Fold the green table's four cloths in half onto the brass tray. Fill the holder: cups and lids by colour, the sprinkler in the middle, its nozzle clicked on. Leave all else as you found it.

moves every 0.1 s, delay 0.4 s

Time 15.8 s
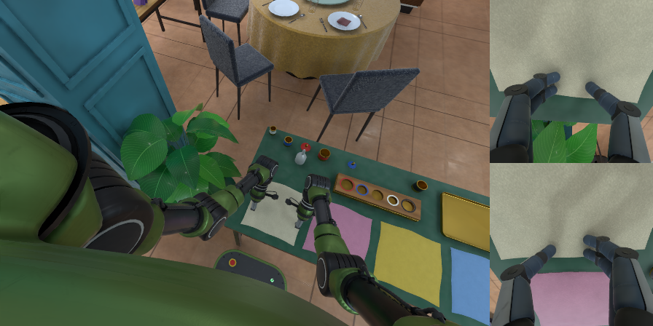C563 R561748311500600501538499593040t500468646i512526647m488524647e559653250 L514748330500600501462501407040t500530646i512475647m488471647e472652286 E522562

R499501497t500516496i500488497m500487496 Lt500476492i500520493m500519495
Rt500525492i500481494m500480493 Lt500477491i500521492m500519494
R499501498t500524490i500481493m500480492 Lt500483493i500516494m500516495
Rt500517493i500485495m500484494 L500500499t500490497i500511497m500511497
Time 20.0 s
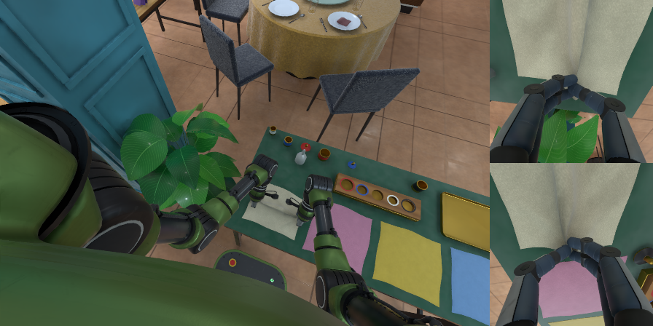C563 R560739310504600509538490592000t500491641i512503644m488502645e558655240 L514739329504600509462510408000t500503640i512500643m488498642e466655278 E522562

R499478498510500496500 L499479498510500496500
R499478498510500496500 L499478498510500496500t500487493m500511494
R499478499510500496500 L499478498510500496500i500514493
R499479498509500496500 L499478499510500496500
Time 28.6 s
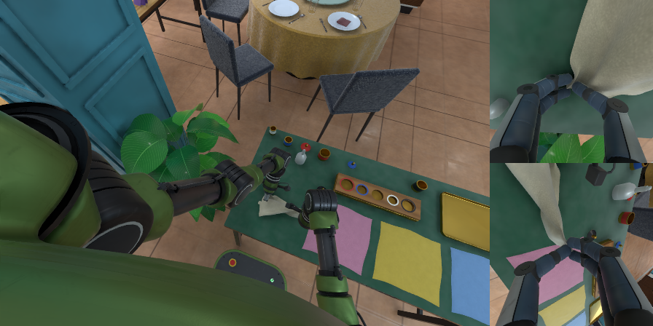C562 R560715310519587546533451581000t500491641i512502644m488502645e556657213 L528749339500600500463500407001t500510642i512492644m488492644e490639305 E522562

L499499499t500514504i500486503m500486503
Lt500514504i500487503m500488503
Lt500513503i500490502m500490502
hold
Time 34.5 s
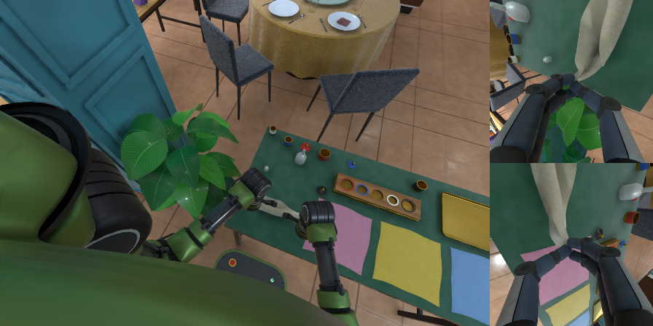C562 R557716302518587546532450581000t500491641i512502644m488502645e557655205 L513713325519585549469552421000t500506645i512497647m488503645e444656255 E522562

R494500485 L492481480507500497500
R494501484 L493481479507500497500
R494501484 L493482479508500497500
R494501484 L494482478508500497500
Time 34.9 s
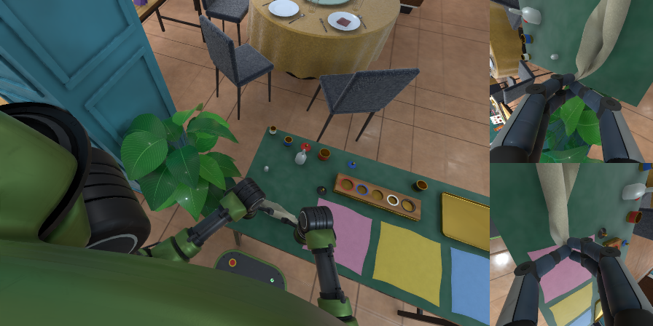C562 R555717298518587546532450581000t500491641i512502644m488502645e558655201 L510706319522580556471561426000t500506645i512497647m488503645e435654249 E522562

R493501483 L494483478507500497500
R493501483 L494483478507500496500
R493501484 L494485479507500497500
R494500486 L495487481506500497500
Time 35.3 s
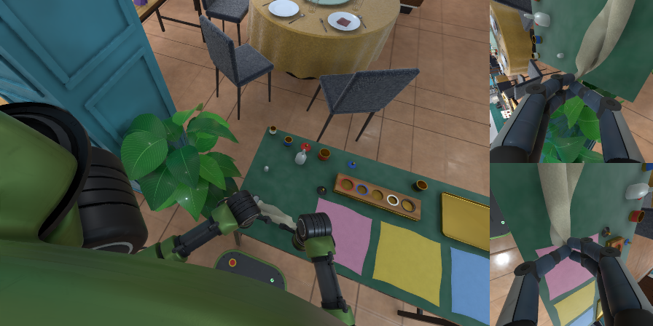C562 R553717293518587546532450581000t500491641i512502644m488502645e560653197 L508699313524574563473568432000t500506645i512497647m488503645e425651247 E522562

R495500488 L497490485505500498500
R497500491 L498493489
L499496493
hold
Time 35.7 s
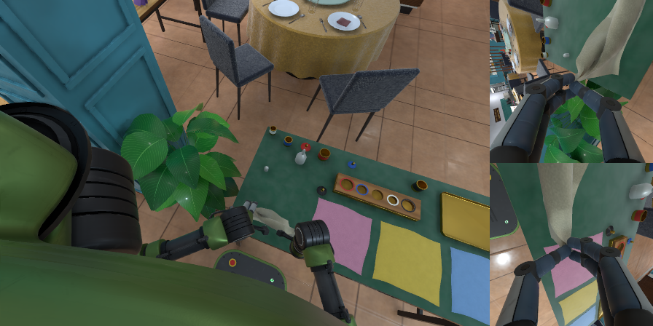C562 R551717287518587546532450581000t500491641i512502644m488502645e562652192 L506694305527567569475574437000t500506645i512497647m488503645e415647249 E522562

hold
hold
hold
hold
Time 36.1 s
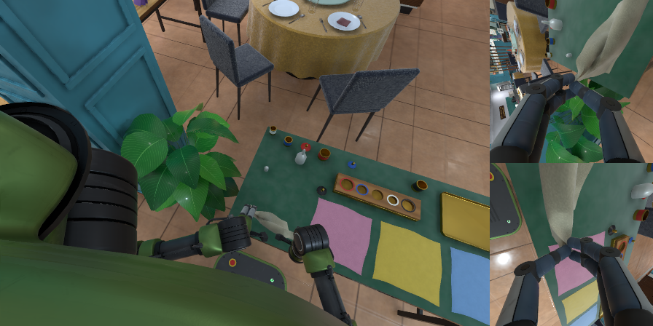C562 R550717285518587546532450581000t500491641i512502644m488502645e564651189 L505691302528564571476576440000t500505645i512497647m488503645e410646254 E522562

hold
hold
hold
hold
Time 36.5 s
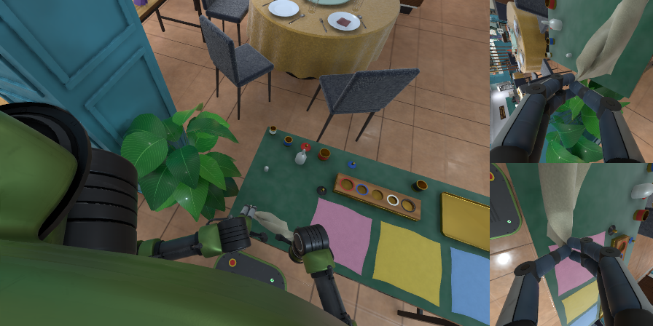C562 R550717284518587546532450581000t500491641i512502644m488502645e564651189 L505691302528564571476576440000t500505645i512497647m488503645e410646254 E522562

hold
hold
hold
hold
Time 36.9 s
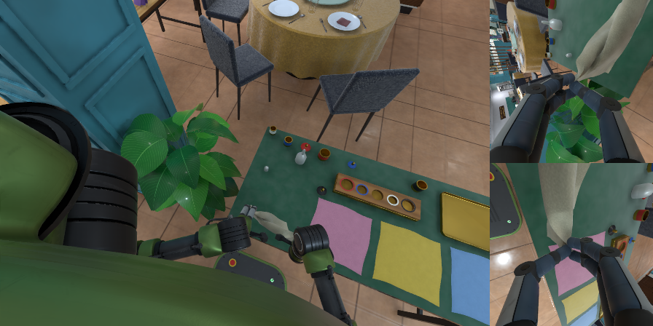C562 R550717284518587546532450581000t500491641i512502644m488502645e564651189 L505691302528565571476576440000t500505645i512497647m488503645e410646254 E522562

hold
hold
hold
hold
hold
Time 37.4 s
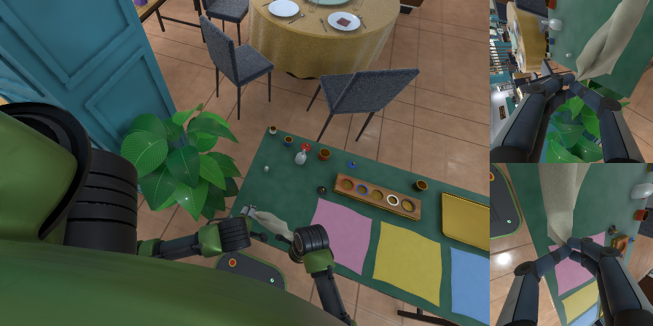C562 R550717284518587546532450581000t500491641i512502644m488502645e564651189 L505691302528565571476576440000t500505645i512497647m488503645e410646254 E522562

R501500504 L502500505
R503501509 L504500512
R506502515 L507502520499500500500
R508503519 L508503526
R509504522501499499500 L510505529498500501500
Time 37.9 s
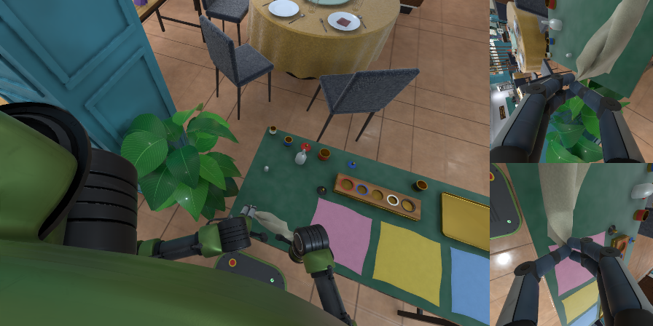C562 R550717284518587546532450581000t500491641i512502644m488502645e564651189 L505691302528565571476576440000t500505645i512497647m488503645e410646254 E522562

R510505523 L510506529498500501500
R510507525499499500500 L511508529497500501500
R511509526497500501500 L510510528496500502500
R511512526496500501500 L509513527495500502500
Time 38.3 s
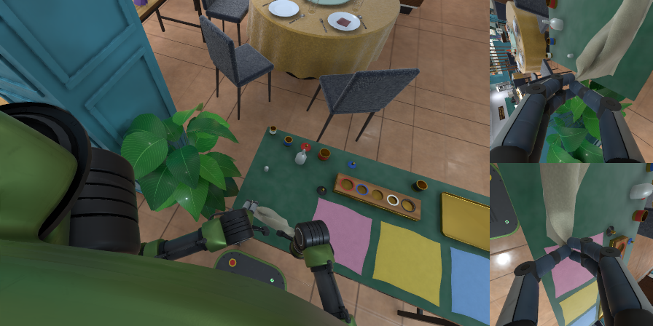C562 R552718288518587546532450581000t500491641i512502644m488502645e562652193 L507692306528565571476576440000t500505645i512497647m488503645e415647250 E522562

R510515526496500501500 L508515525495500502500
R510516525497500501500 L507517523495500502500
R510517525497501501500 L507518521495500502500
R510518524497501501500 L506520520496500502500
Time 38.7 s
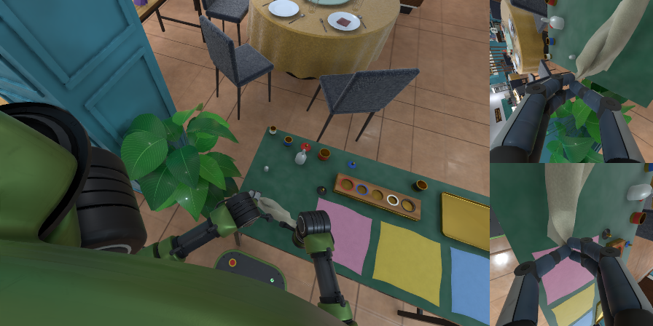C562 R555720297518587546531451581000t500491641i512502644m488502645e559654201 L510695317527568568475573437000t500505645i512497647m488503645e425651247 E522562

R509519523496500502500 L506521519496500502500
R508519522496500502500 L506523519495500502500
R508518520496500502500 L507523519495500502500t500475485
R507517519497500501500 L508523519495500502500
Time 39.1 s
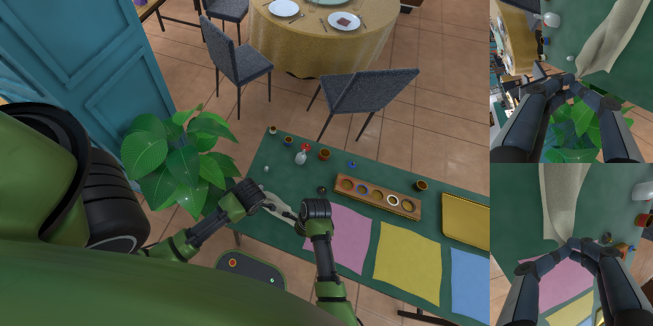C563 R558726305517589542532455583000t500491641i512502644m488502645e557656211 L513701325525573564473569433000t500505645i512497647m488503645e435654249 E522562

R507515516497500501500 L508523518495500502500
R505513513497500501500 L508523518495500502500
R504510510496500501500 L508523518496500501500
R503507507497500501500 L509523519496500501500
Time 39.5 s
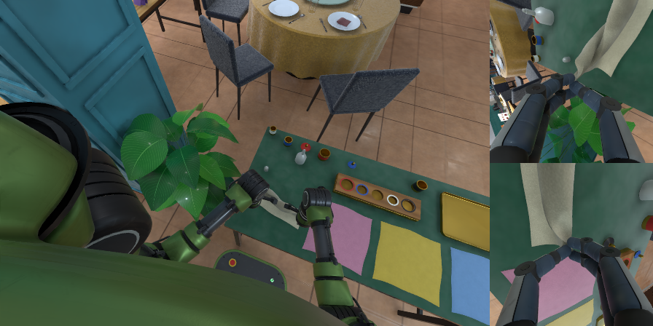C563 R561732313515591538533459585000t500491641i512502644m488502645e556657223 L515707331524576560472565429000t500505645i512497647m488503645e443656254 E522562

R502505504498500501500 L510522519496500501500
R501503502 L511522519497500501500
R501502502 L511522519497500501500
R501502501 L511522519498500501500
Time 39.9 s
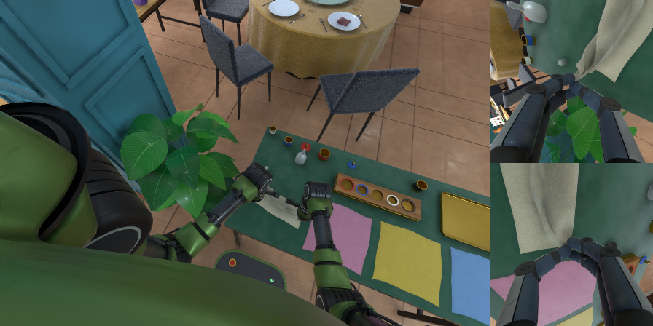C563 R563738318514593534534463587000t500491641i512502644m488502645e557657231 L518717338522580555470560425000t500505645i512497647m488503645e450657259 E522562

R501502500 L511522519498500501500
R501502500 L511522518498500501500
R501501500 L511522518498500501500
L511522518498500501500
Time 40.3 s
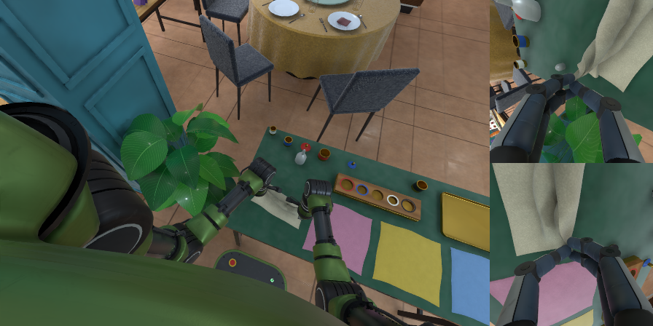C563 R564739320513594532534465587000t500491641i512502644m488502645e557656234 L521725345521583552470556423000t500505645i512497647m488503645e457657267 E522562

R501500499 L511521519498500501500
L510520517498500501500
R501500499 L509518515498500501500
L507514512
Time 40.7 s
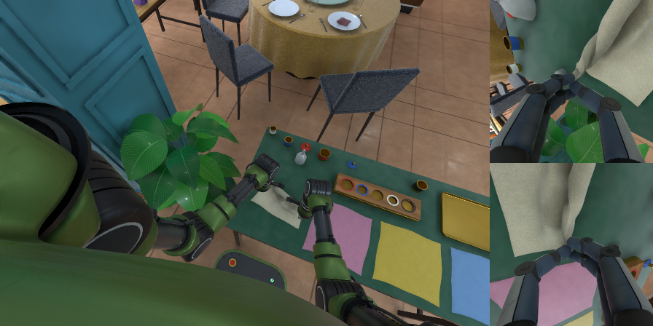C563 R564740320513594532534465587000t500491641i512502644m488502645e557656235 L525733352520584550469554422000t500505645i512497647m488503645e464656275 E522562

R500500499 L505509508499500500500
L502505504499500500500
hold
hold
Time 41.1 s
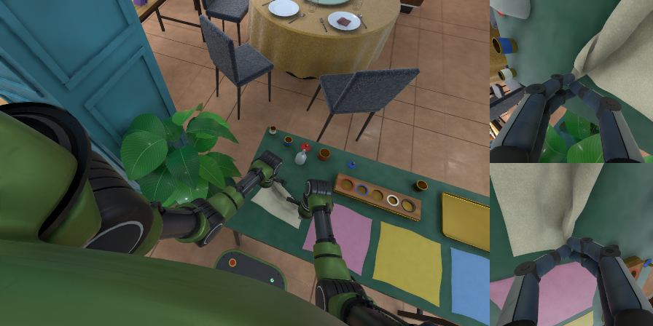C563 R565740320513594532534465587000t500491641i512502644m488502645e557656235 L529740358519586548468551420000t500505645i512497647m488503645e471653283 E522562

hold
Rt500515493 Li500522488m500515491
Rt500507496i500497497m500495496 Lt500486491i500511493m500505496
Rt500492502i500513502m500513501 Lt500507499i500490499m500484501
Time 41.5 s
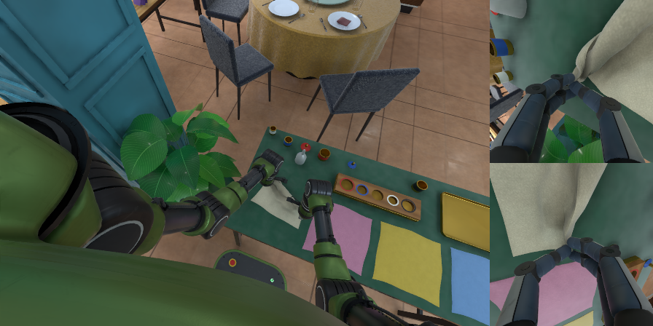C563 R565740320513594532534465587000t500491641i512502644m488502645e557656235 L530743360519586547468550420000t500505645i512497647m488503645e474652287 E522562

Rt500480504i500522503m500525502 L500499499t500519500i500481499m500469502
Rt500477505i500525503m500524502 Lt500520501i500475500m500474502
Rt500485502i500517501m500518501 Lt500521501i500480500m500480501
Rm500508500 Lt500511500i500489500
Rt500499500 Li500496500
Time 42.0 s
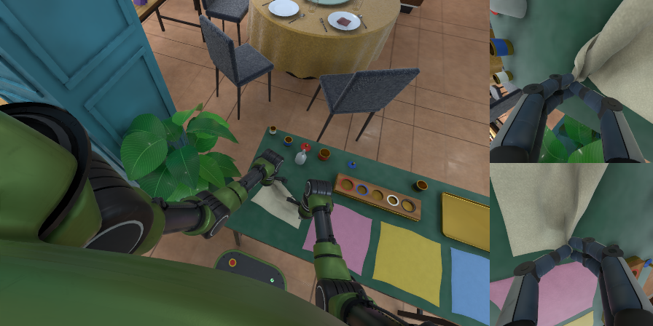C563 R565740320513594532534465587001t500489642i512508644m488507645e557656235 L530743360519586547468550420000t500507644i512493646m488497645e474652287 E522562

Ri500501500 Lt500501500
hold
hold
hold
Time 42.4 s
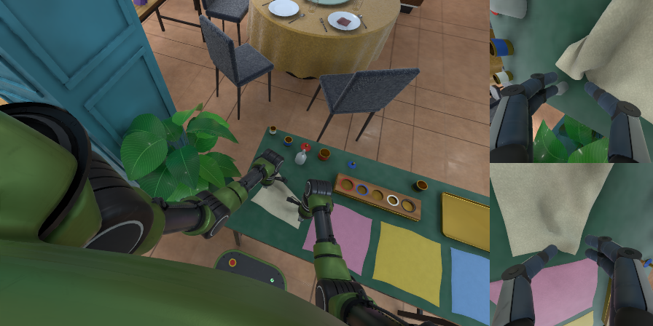C563 R565740320513594532534465587041t500470645i512528646m488528646e557656235 L530743360519586547468550420041t500530645i512471646m488472647e474652287 E522562

R500498499 L500498499
R500492499 L499491499499500501500
R500485498 L499483498498500501500
R499477497 L497473495495500502500
R498473495499501501500 L495469490493501503500
R496479492498503501500 L490475481491503504500
R494489489496506502500 L486485472490505505500
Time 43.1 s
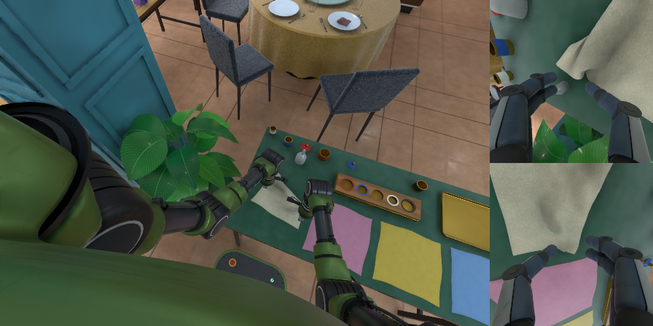C563 R565740320513594532534465587041t500470646i512529646m488529646e557656235 L530742360518587547468550419041t500530645i512471646m488471647e474652287 E522562

R492498486496507502500 L482494466490506505500
R491502484495507502500 L481498463490507504500
R491505483494507503500 L480502462490507505500
R491508482493507504500 L481505463489507506500
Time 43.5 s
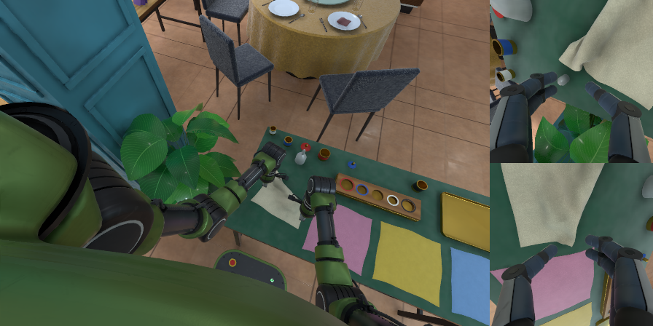C563 R564731318513594531536467587041t500470646i512529646m488529646e557657232 L528733356516591539465542416041t500530645i512471646m488471647e472653285 E522562

R491512482492506504500 L483511467489507506500
R492516483492505504500 L486516472490506505500
R494514487494504504500 L490516480492504504500
R496511491496503503500 L493512486495503503500
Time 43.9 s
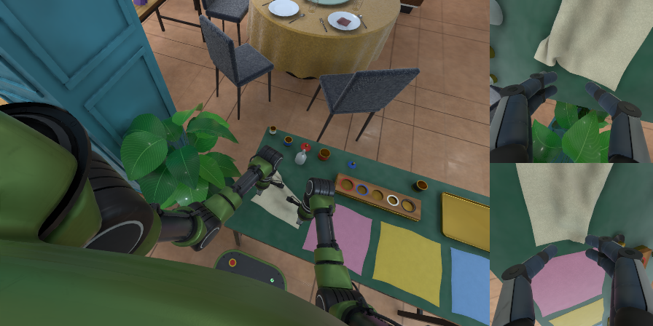C563 R561732313512596524544473586041t500470646i512529646m488529646e557657230 L522732343514595527456530415041t500530645i512471646m488471647e468655280 E522562

R498506494 L496507492497502502500
hold
hold
hold
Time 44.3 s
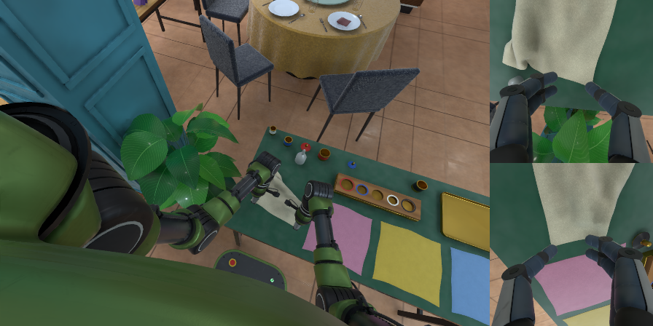C563 R559737308509599515550483585041t500470646i512529646m488529646e557657231 L517737334509598515449518416041t500530645i512471646m488471647e466655278 E522562

hold
R499502502498499501500 L502502502499499501500
R499505505496497502500 L504505504497498502500
R499510507494495503500 L505509506494497503500
R499514507492493504500 L505513506492497504500
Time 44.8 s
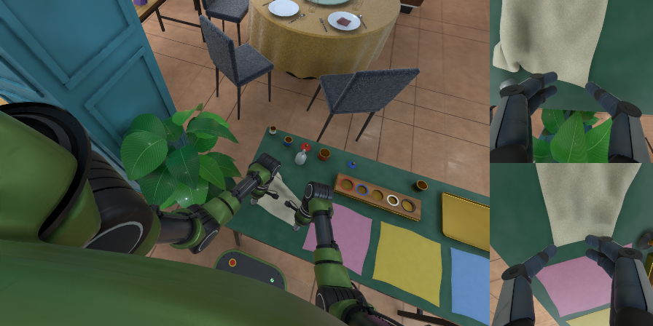C563 R559738307508599514551484584041t500470646i512529646m488529646e557657231 L516739333508599513448516416041t500530645i512471646m488471647e467655278 E522562

R500516505492494504500 L504516505492498505500
R500516503492495504500 L503517503493498504500
R500514500494497503500 L501514500495499503500
R499510499496498502500 L500510499497499502500
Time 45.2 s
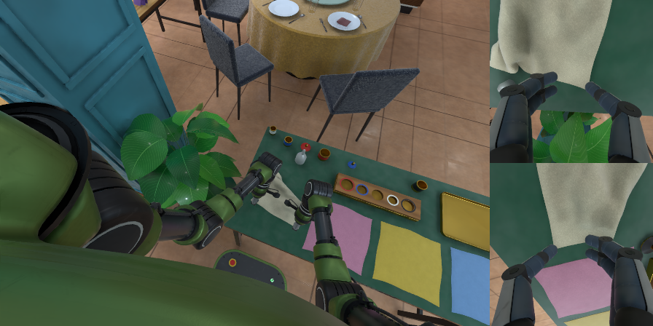C563 R559740308506599510549488586041t500470646i512529646m488529646e557656236 L518740334506599510449512415041t500530645i512471646m488471647e470654282 E522562

R499506499 L499505498
hold
hold
hold
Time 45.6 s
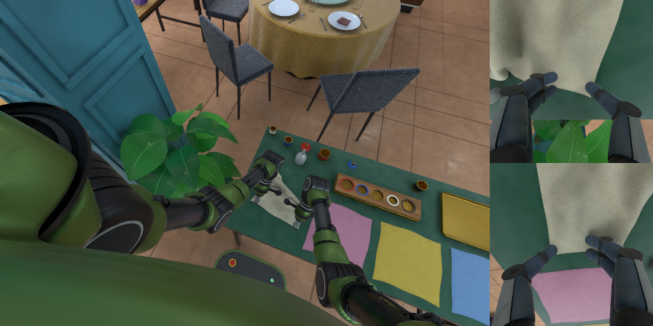C563 R558746309501600501544498590041t500470646i512529646m488529646e558654245 L519746335501600502451502413041t500530645i512471646m488471647e477650291 E522562

hold
R500500499 L500501499
R500501499 L500502499
L499502499
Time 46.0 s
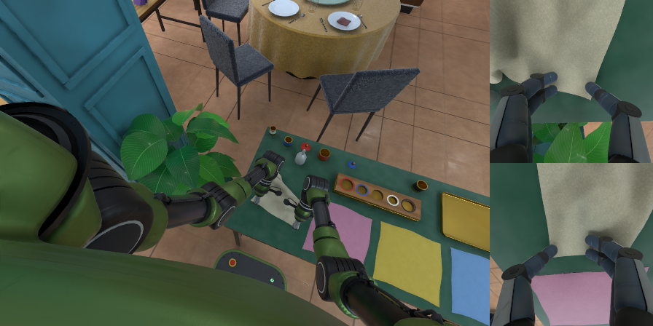C563 R558748309500600500543500590041t500470646i512529646m488529646e558654248 L519747335500600501451501413041t500530645i512471646m488471647e479649293 E522562

L499502499
R499501499 L499502500
L500503500
hold
R500501499 L499503499
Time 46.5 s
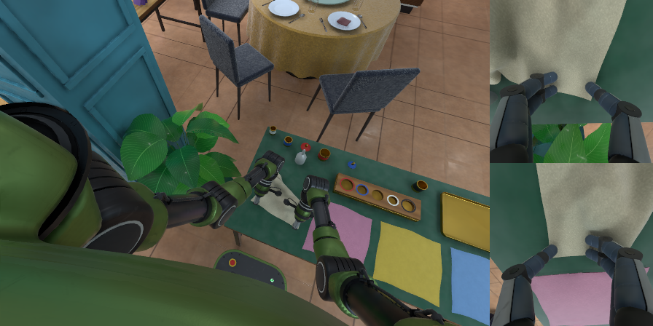C563 R558748309500600500543500590041t500470646i512529646m488529646e558653248 L519748335500600500451500413041t500530645i512471646m488471647e479648293 E522562

hold
hold
Lt500499501
hold
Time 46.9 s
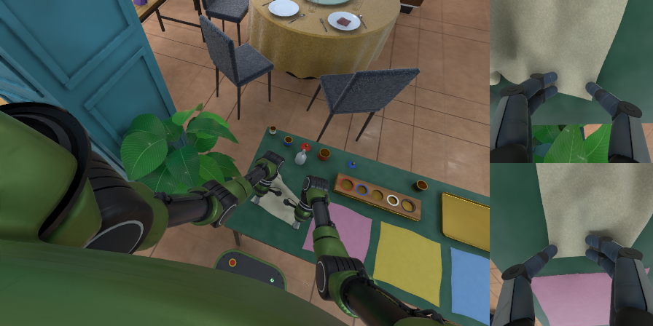C563 R558748309500600500543500590041t500470646i512529646m488529646e559653249 L519749336500600501451501413042t500530645i512471646m488472646e479648294 E522562

hold
Rt500505500i500496500m500496500 L499502499500500500500t500495500i500505500m500504500
hold
R500501499t500505500i500496500m500496500 Lt500495500m500505500
R499502499t500505500i500496500m500496500 Lt500499500i500505500m500505500
Rt500505500i500496500m500495500 L499502499i500505500m500505500
R499501498t500505500i500496500 Lm500505500
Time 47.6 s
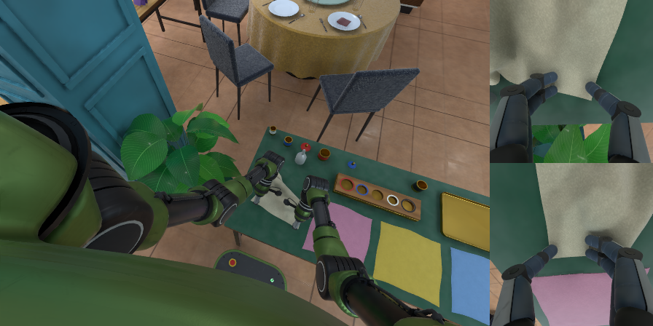C563 R558748309500600500543500590041t500470646i512528646m488529646e559653249 L519748336500600500451500413041t500530646i512471646m488471646e480648295 E522562

Rt500505500i500496500m500495500 Lt500499500i500505500m500506500
R499502497t500505500i500496500 Li500505500
Rt500505500i500496500m500498500 L499501498m500503499
Rt500505500i500496500m500499500 L499502498i500505500m500501499
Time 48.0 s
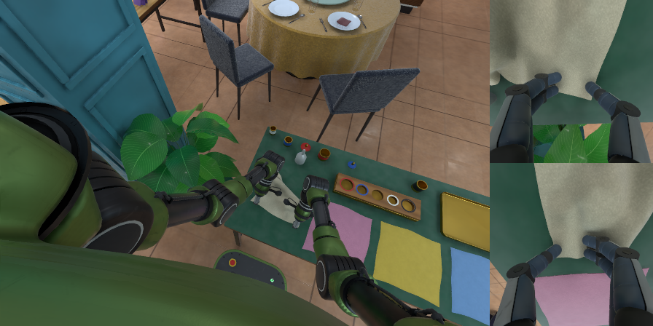C563 R558748310500600500543500590030t500477646i512524646m488526646e559653249 L519748336500600500451500413037t500530646i512478646m488473647e480648294 E522562

Rt500505500i500496500 Li500505500
Rt500505500i500496500m500499500
R499502498t500505500i500496500m500499500 Li500505500
Rt500506500i500496500m500499500 Li500505500
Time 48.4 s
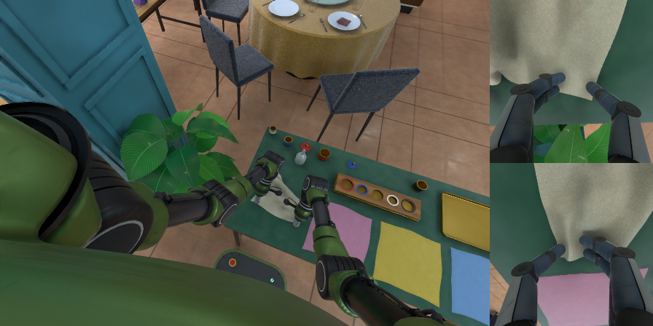C563 R558748310501600500543499590022t500483646i512520646m488525647e559653249 L519748336500600500451500413035t500531646i512483646m488475647e480648294 E522562

Rt500506499i500496500m500499500 Li500505500
Rt500507499i500496500m500499500 Li500505500
R500502500t500507499i500496500 Li500505500
Rt500506500i500495500 L499503499i500505500
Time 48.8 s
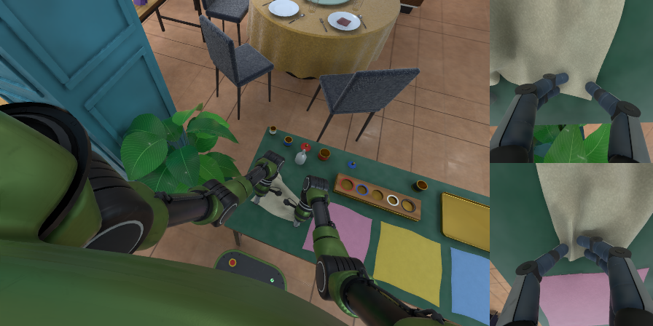C563 R558748309501600500543500590017t500488646i512516646m488527647e559653249 L519748336500600500451500413031t500530646i512488647m488475646e480648294 E522562

Rt500505500 L499503499i500506500
Ri500495500m500501500 L499502498i500502499
Rt500506497i500496498m500496499 Lt500489497i500508496m500507498
Rt500515492i500488495m500488497 Lt500479493i500515492m500514496
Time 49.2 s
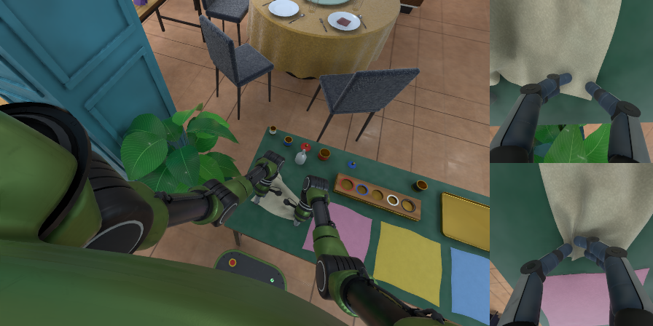C563 R558748310501600500543500590008t500494645i512512646m488526646e559653249 L519748336500600500451500413029t500530646i512493647m488475646e480648295 E522562

Rt500522486i500481491m500481494 Lt500473490i500519490m500519494
Rt500523485i500479490m500482494 Lt500479492i500515492m500516495
Rm500488496 L499501499t500484494i500514494m500511497
Lt500484494i500515494
